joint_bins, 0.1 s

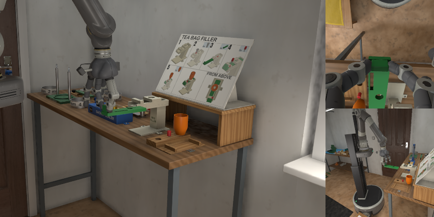R joints 75 18 37 132 -29 36 -96, 366 -256 164, 5 -3 -100, 42 91 -1, 25, tips 0 -25 175, 30 94 176, 0 23 178, -30 94 176. Torso joints 848. Base. Camera -706 -984 474, 88 41 -24, 43 -90 3

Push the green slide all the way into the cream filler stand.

120 124 131 132 130 127 137 17 128 128 128 128 128 128 128 128 128 128 128 128 128 128 128 128
